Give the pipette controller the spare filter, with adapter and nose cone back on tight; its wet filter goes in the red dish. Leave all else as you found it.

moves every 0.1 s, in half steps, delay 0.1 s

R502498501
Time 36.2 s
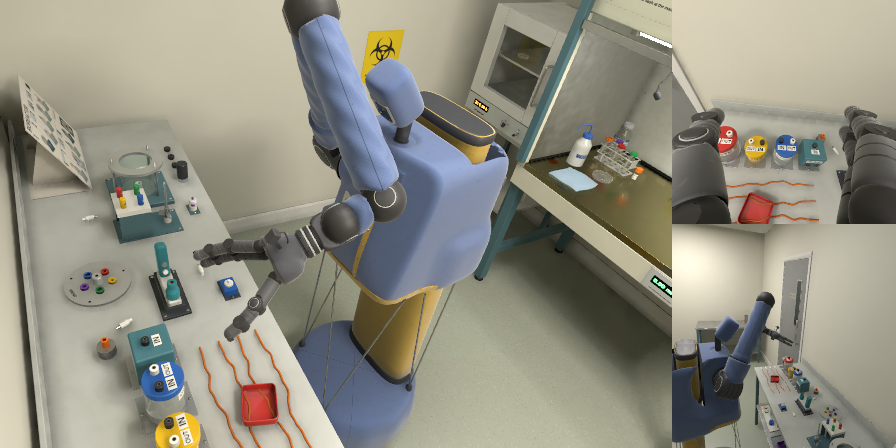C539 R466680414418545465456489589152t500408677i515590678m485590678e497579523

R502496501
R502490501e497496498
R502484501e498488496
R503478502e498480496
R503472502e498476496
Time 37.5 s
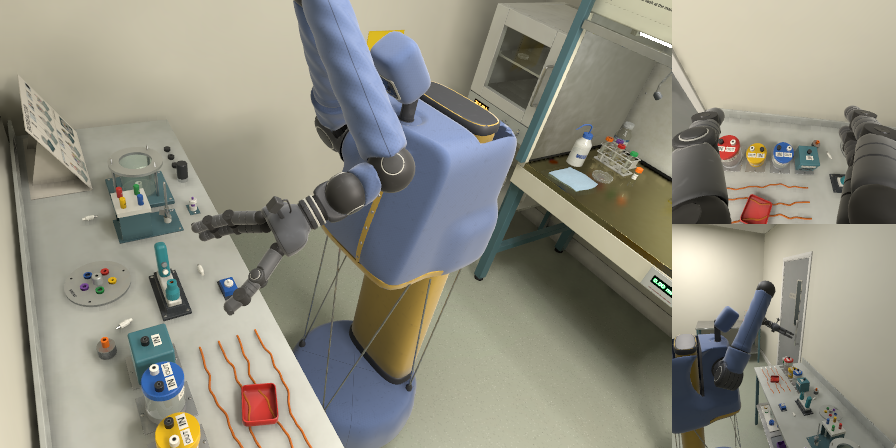C539 R466660414418545465456489589152t500408677i515590678m485590678e497559524

R502458501e498460496
R502456501e498460496
R503454502e497460498
R503454502e497460498
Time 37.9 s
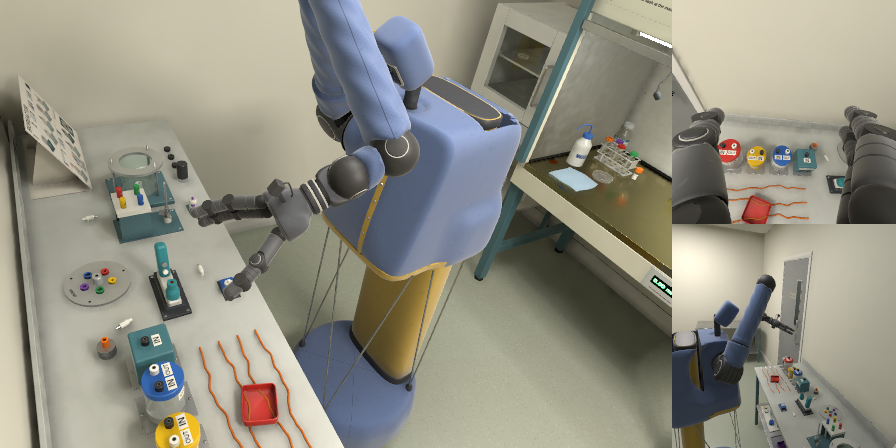C539 R466651414418545465456489589152t500408677i515590678m485590678e497550524

R502456501e498460496
R503456499e498460496
R503458499e498460496
R503454502e497460498
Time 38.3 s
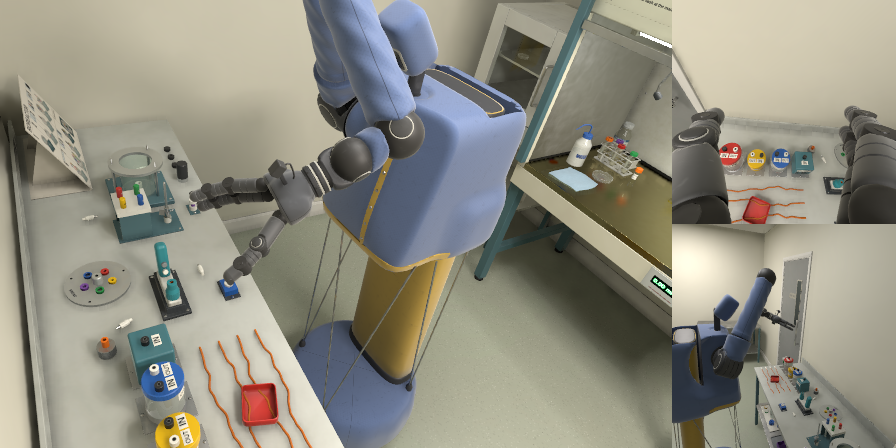C539 R466642414418545465456489589152t500408677i515590678m485590678e497541523

R503454502e497460498
R502456501e497460498
R502458501e498462496
R502458501e498462496
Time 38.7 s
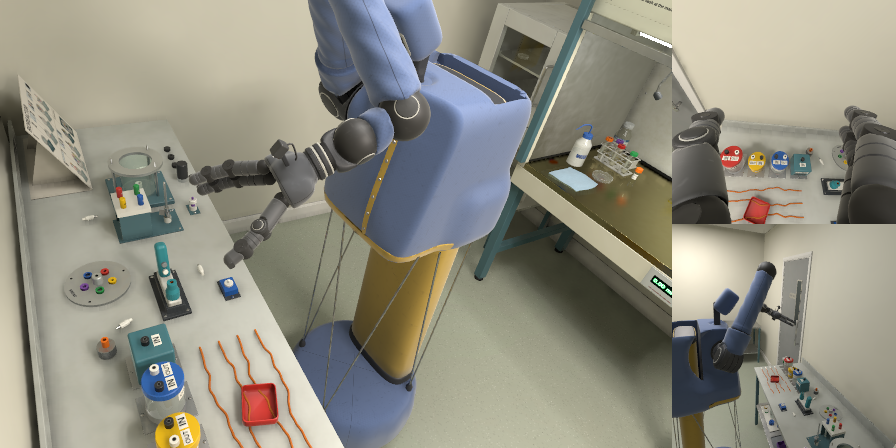C539 R466633414418545465456489589152t500408677i515590678m485590678e497532524

R504456500e497460498
R504454500e497460498
R503456502e497460498
R502456501e497460498
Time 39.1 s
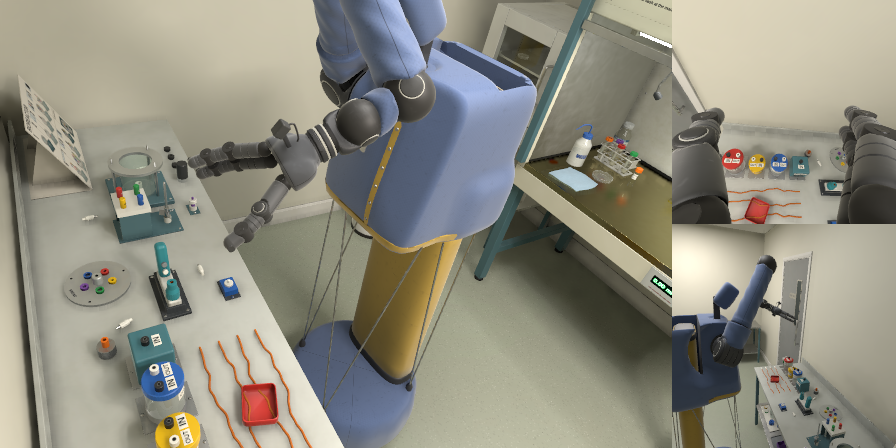C539 R466624414418545465456489589152t500408677i515590678m485590678e497523524

R502456501e497460498
R502458501e498462496
R503456502e497462498
R503456502e497462498
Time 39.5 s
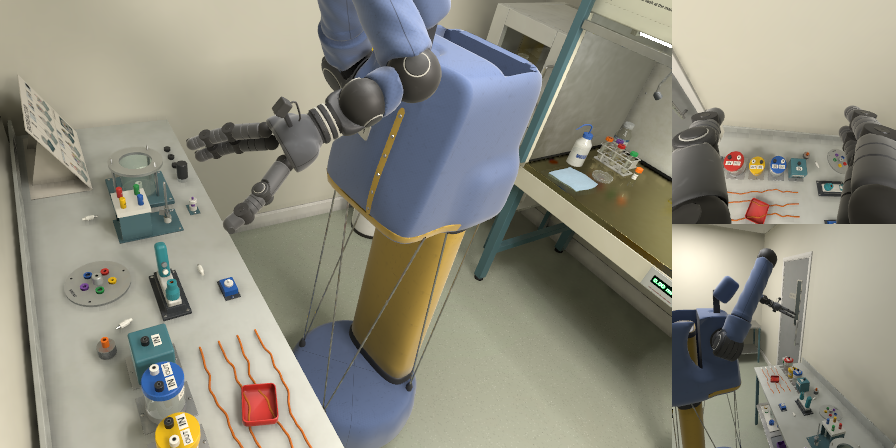C539 R466615414418545465456489589152t500408677i515590678m485590678e497514524

R503456502e497462498
R502460501e498462496
R503458499e496462495
R503454499e497460498
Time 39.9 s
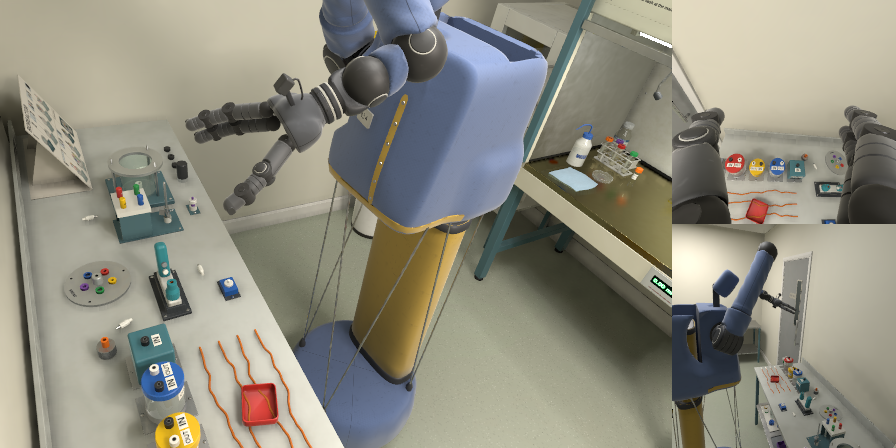C539 R466607414418545465456489589152t500408677i515590678m485590678e497505523

R503456502e497460498
R503456502e497460498
R503456502e495462497
R502456501e497462498
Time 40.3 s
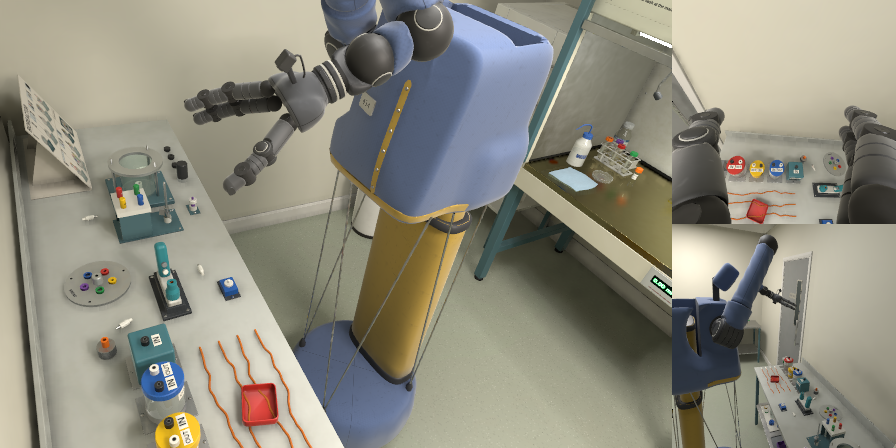C539 R466597414418545465456489589152t500408677i515590678m485590678e497496524

R502460501e498462496
R504456500e498460496
R504456500e496460495
R503460502e496462495
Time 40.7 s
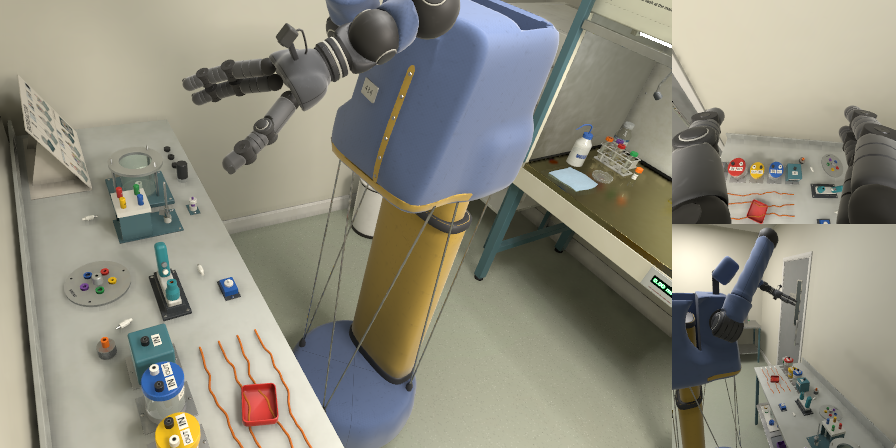C539 R466588414418545465456489589152t500408677i515590678m485590678e497487523

R503468502e495464492
R502474501e497472493
R502480501e498482496
R503486502e497492498
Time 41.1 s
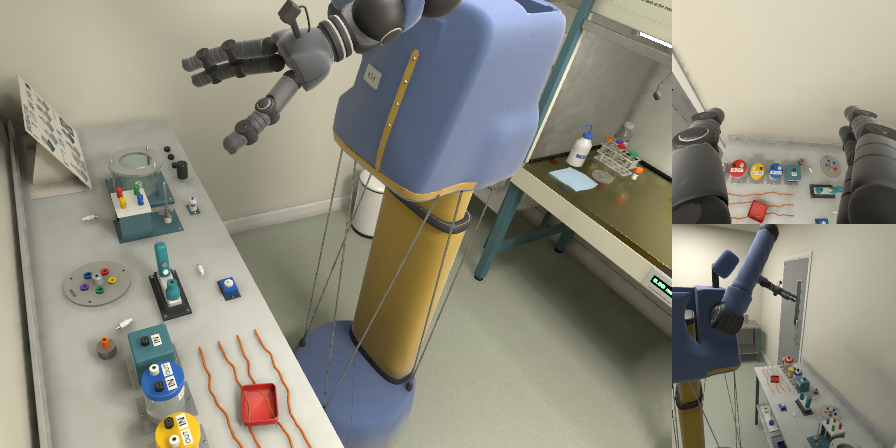C539 R466583414418545465456489589152t500408677i515590678m485590678e497481522

hold
hold
hold
B497501500
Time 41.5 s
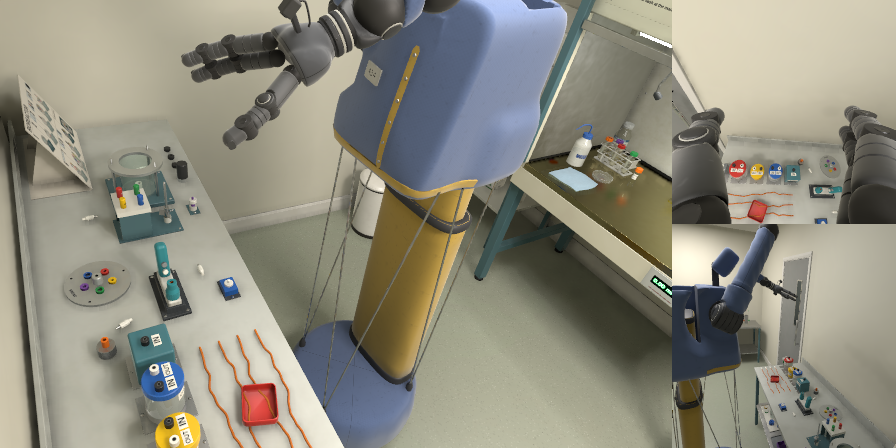C539 R466582414418545465456489589152t500408677i515590678m485590678e497480523

B488503500
B475505500
B463508499
B454511499
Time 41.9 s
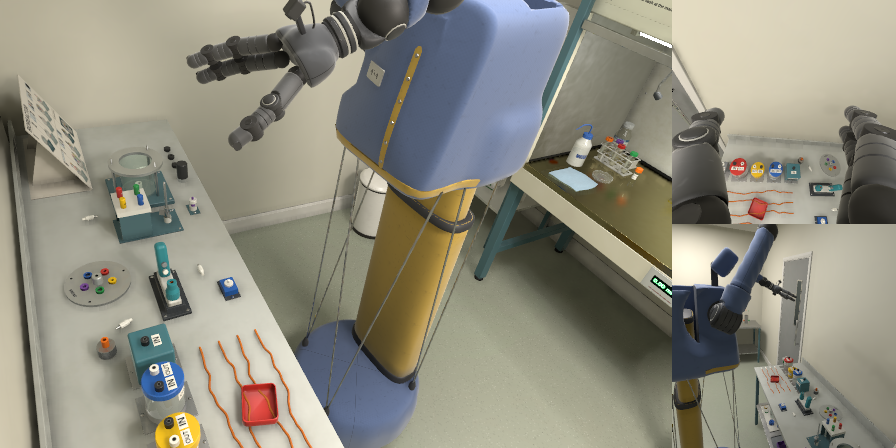C539 R471582417418546465456489589152t500408677i515590678m485590678e507480527

B446513499
B440513500
B437514500
B437514499
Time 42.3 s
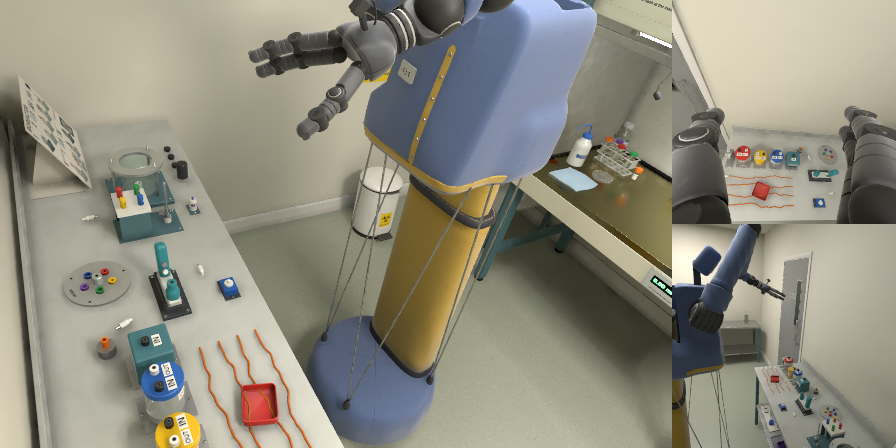C539 R496581427418545465457489589152t500408677i515590678m485590678e530480537

B439514499
B445513499
B452511500
B461509500
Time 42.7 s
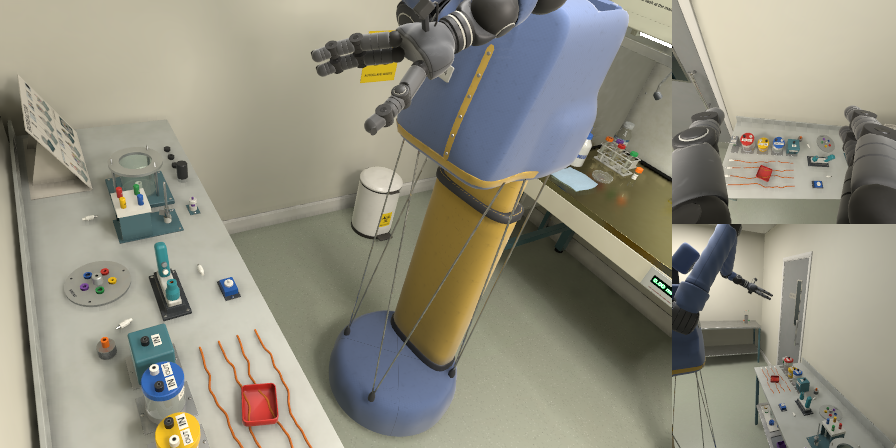C539 R519581437417545466457489590152t500408677i515590678m485590678e552480546

B472506500
B485503499
hold
hold
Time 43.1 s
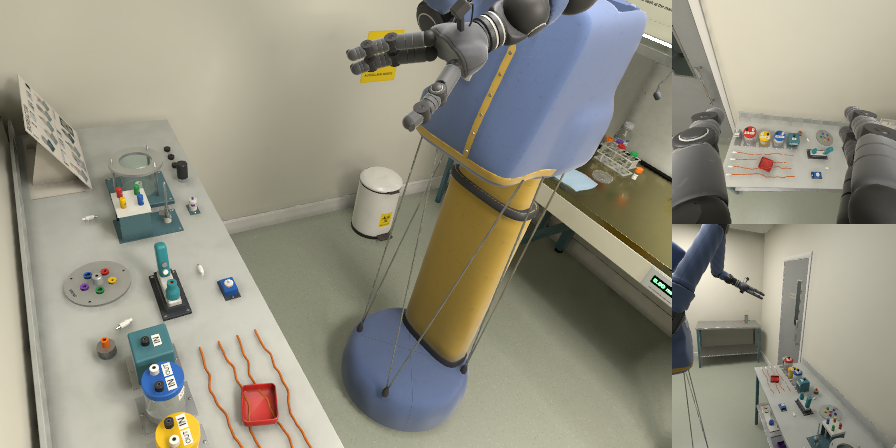C539 R529581441417545466457489590152t500408677i515590678m485590678e559481549

hold
hold
hold
hold
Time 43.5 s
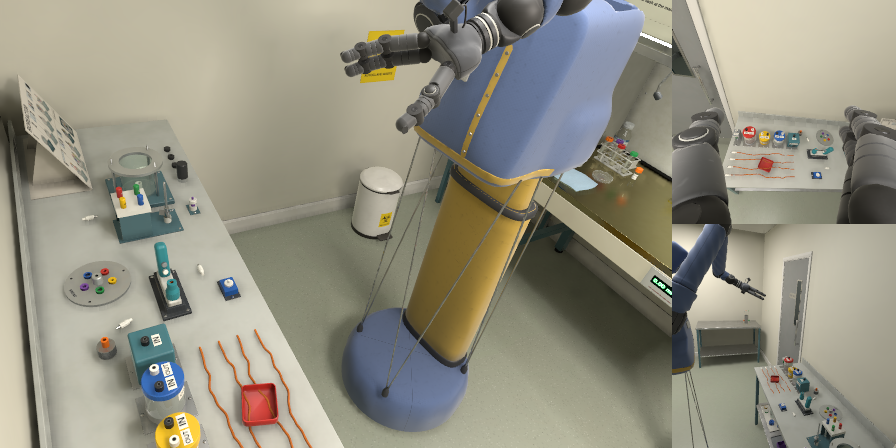C539 R527582440418545466457489590152t500408677i515590678m485590678e559480549

R506496501
hold
hold
hold
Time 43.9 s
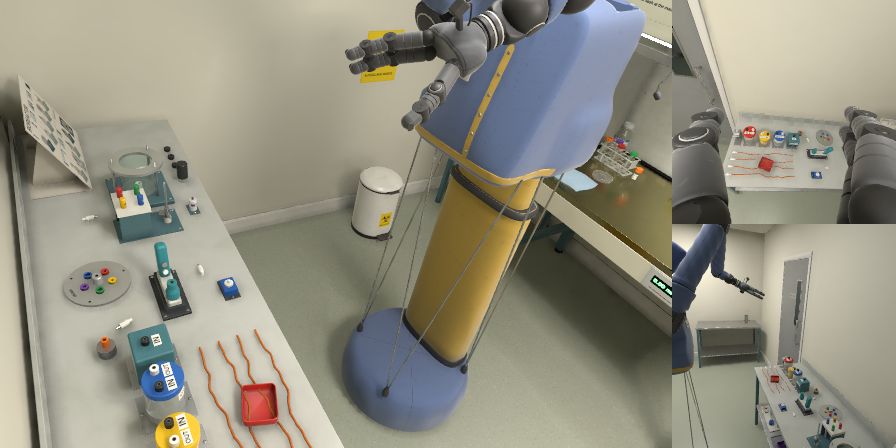C539 R528581441418545466457489590152t500408677i515590678m485590678e559480549

R497506501492500493500t500508500i500492500m500492500e494496510
R490516501484502484500t500512500i500488500m500488500
R478528501472504472500t500511500i500489500m500489500e421508528
R465544500463506460500t500509499i500490499m500490499e381520536
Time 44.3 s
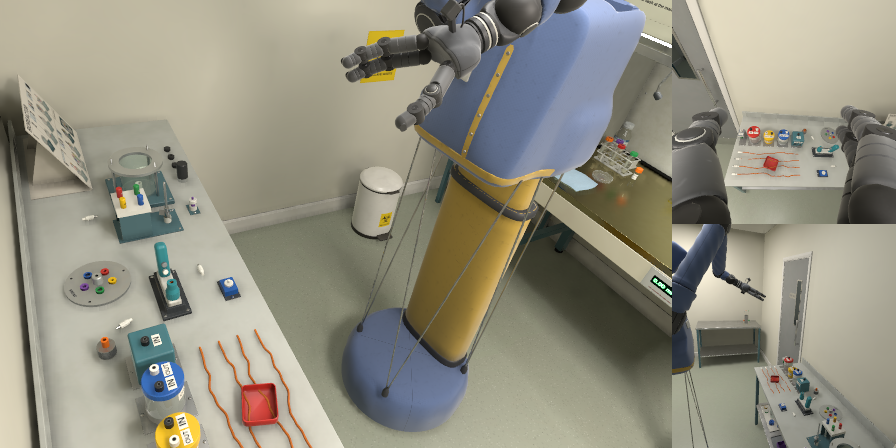C539 R526584440421549463458500591140t500418677i515580679m485580679e552480552

R451558501453510449500t500507499i500489499m500489499e348534549
R445568502447514441500t500506500i500489500m500489500
R445572507444520437500t500506500i500488500m500488500
R448574509444524434500t500507500i500488500m500488500e321588571
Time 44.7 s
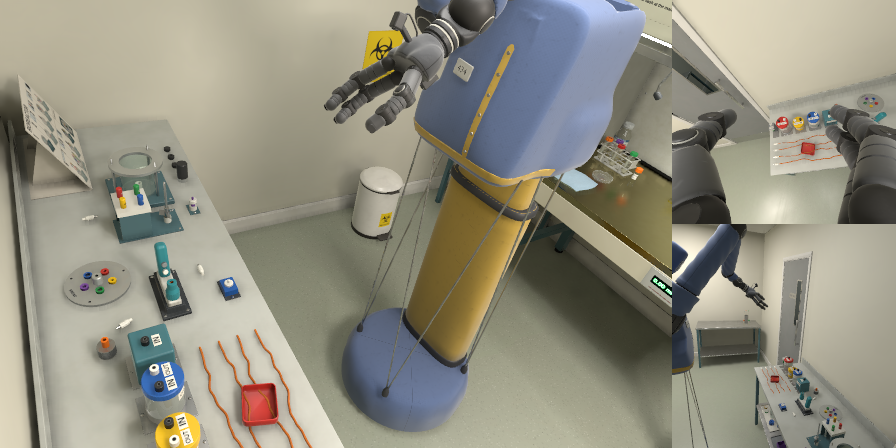C539 R515598440438560450475545586118t500426677i515568678m485568678e518491563

R453574509445528432500t500508500i500488500m500488500e331600574
R454576510445530432500t500508500i500488500m500488500e340614575
R453578512446534431500t500509500i500488500m500488500e351624575
R452578514447538432500t500509500i500488500m500488500
